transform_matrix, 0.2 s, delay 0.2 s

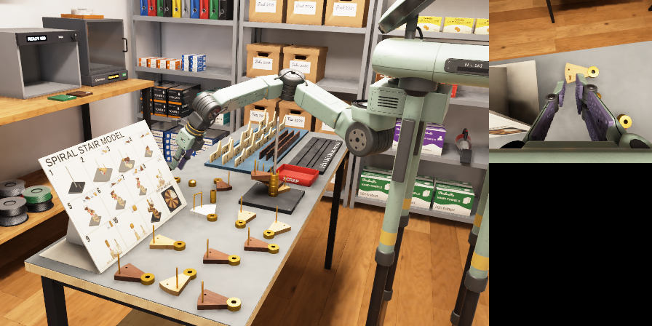R 809 211 101, 50 -1 -87, -2 -100 0, 18. Base. Camera -26 1309 604, 44 -83 -34, -88 -48 4
matrix: 0.867 -0.022 0.499 0.809 -0.019 -1.000 -0.011 0.211 0.499 0.000 -0.867 0.101; gripper: 0.018
base: 0.000 0.000 0.000

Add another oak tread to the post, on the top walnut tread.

matrix: 0.867 -0.020 0.498 0.818 -0.017 -1.000 -0.010 0.210 0.499 0.000 -0.867 0.085
